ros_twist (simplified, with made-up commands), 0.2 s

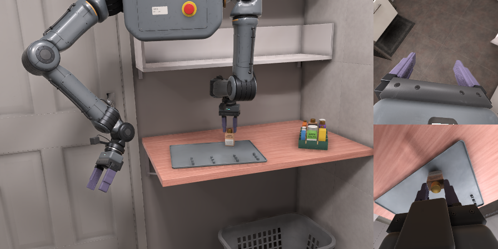R 358 -202 85, 0 0 -100, -23 -97 0, 40. L -204 271 53, -59 33 -74, 70 67 -26, 94. Base. Camera -1241 -125 536, 96 8 -25, 7 -100 -4

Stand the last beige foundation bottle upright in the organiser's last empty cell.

right_twist: {linear: {x: 0.000, y: 0.000, z: 0.000}, angular: {x: 0.00, y: 0.00, z: 0.00}}
right_gripper: {position: 0.022}
left_twist: {linear: {x: 0.000, y: 0.000, z: 0.000}, angular: {x: 0.00, y: 0.00, z: 0.00}}
left_gripper: {position: 0.094}
cmd_vel: {linear: {x: 0.000, y: 0.000}, angular: {z: 0.00}}
